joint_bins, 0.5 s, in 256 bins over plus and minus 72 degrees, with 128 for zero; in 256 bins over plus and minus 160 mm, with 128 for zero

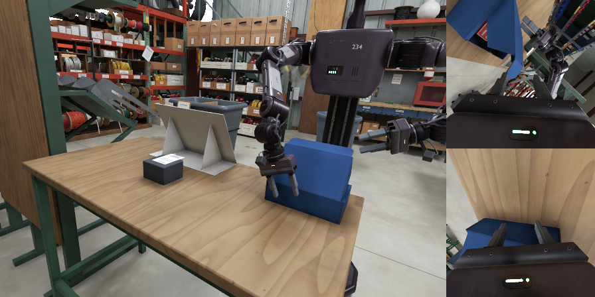R joints 81 6 -131 45 -35 38 -32, 592 -41 66, -9 37 -92, -1 -93 -38, 60. L joints 84 77 -122 114 -4 31 -1, 428 142 237, 22 -90 -38, 63 -16 76, 54. Torso joints 894. Base. Camera 1330 159 427, -82 -50 -29, -54 84 6

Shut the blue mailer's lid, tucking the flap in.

127 128 128 127 128 128 128 139 154 98 142 141 73 82 211 125 129 128 128 128
